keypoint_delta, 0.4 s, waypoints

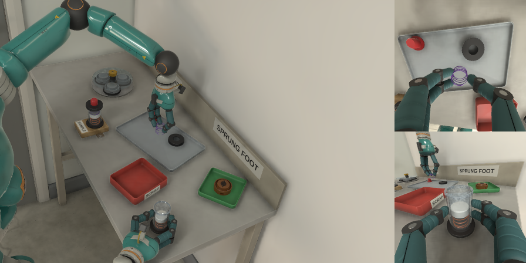R 16 905 718, 39 14 91, 92 0 -39, 39, tips 0 -29 145, 12 27 146, -12 27 146. L -9 867 1064, 0 100 1, 63 1 -78, 24, tips 0 21 145, 12 -20 147, -12 -19 146. Base. Camera 942, 8 63 77, 99 -13 0

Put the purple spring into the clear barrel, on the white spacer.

R500500500514500494487500505t500509498i500493498m500493499 L507474409493500515506500487t500493498i500508498m500505499 B500500500
